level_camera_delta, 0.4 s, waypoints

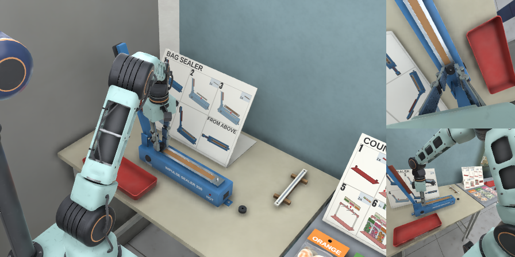R -96 1048 1243, 1 100 -1, -79 0 -61, 24. Base. Camera 1143, 1 62 78, 100 -1 0

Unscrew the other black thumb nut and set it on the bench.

R502498502500397501491 B500500500
